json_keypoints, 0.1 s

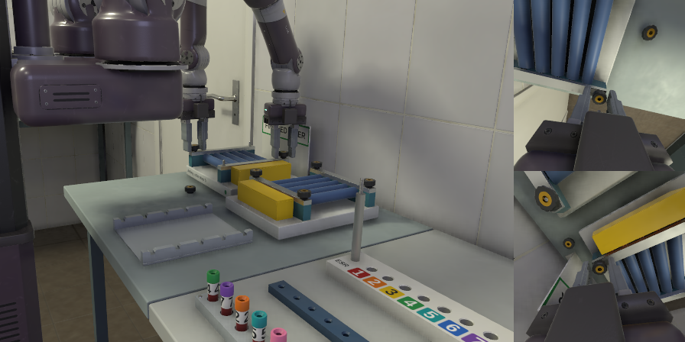R 503 81 84, 1 0 -100, -96 27 -1, 33. L 334 244 84, 0 -1 -100, -100 -8 0, 33. Base. Camera -159 -872 339, 51 82 -25, 86 -52 3
{"right": {"points": [502.3, 81.3, 204.1, 528.3, 74.2, 84.2, 477.5, 88.6, 84.0]}, "left": {"points": [333.6, 244.8, 204.4, 307.8, 241.6, 84.3, 360.1, 246.0, 84.4]}, "base": [0.0, 0.0, 0.000]}

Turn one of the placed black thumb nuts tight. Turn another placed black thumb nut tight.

{"right": {"points": [501.6, 81.0, 204.1, 527.7, 87.2, 84.2, 476.3, 75.2, 84.0]}, "left": {"points": [333.6, 244.5, 204.6, 312.3, 229.1, 84.6, 356.0, 258.3, 84.6]}, "base": [-0.2, 0.0, 0.000]}
